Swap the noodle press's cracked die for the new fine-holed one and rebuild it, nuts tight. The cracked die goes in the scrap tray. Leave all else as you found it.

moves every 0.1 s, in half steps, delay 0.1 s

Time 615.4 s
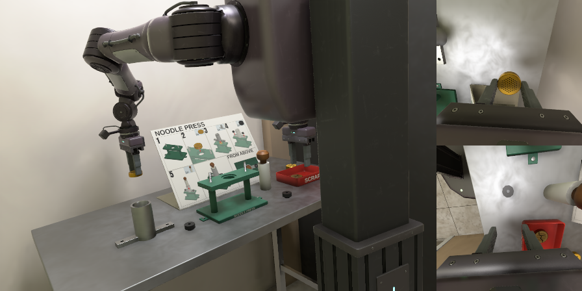C511 R569581530500600500443500582051e633474527 L423565530500600500443500582046e436470460

R532544521e517532490 L521412466500494500500
R515534506e504524499 L539430440500490500500
R504516499e495512503 L554460423500486500500e470474436
L564484418498484499500e477476440
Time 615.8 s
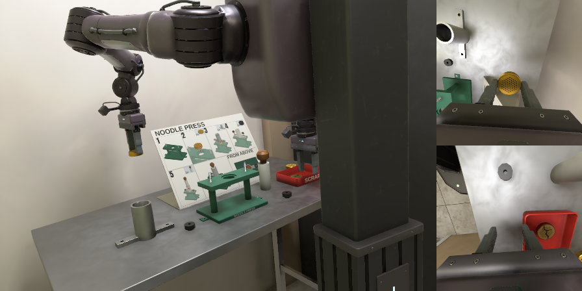C511 R573589533500600500443500582051e636479525 L430550519499600501437499578046e429461446

L580498433499486498500e488484461
L595500455501490498500
L604500484498494499500
L607498510498496499500e524488550
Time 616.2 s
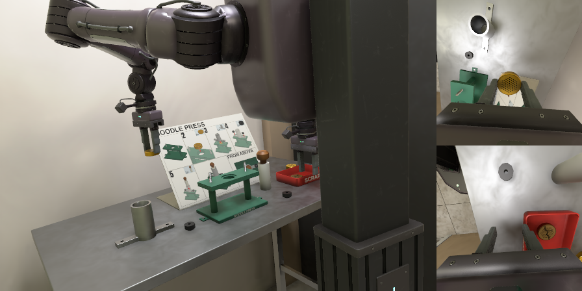C511 R573589533500600500443500582051e635479525 L450550509500600500431499572046e428459442

L608500523e537478564
L604498528e542484567
L604498528e545494570
L604498528e548500569
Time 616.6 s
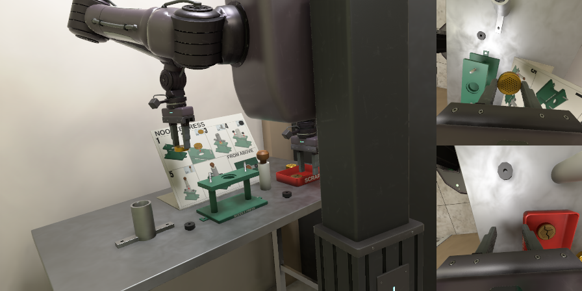C511 R573589533500600500443500582051e635479525 L473550515499600500430500572046e436456456

L602498528e554504568
L602498530e559504566
L602498530e570494562
L602498528e580484557
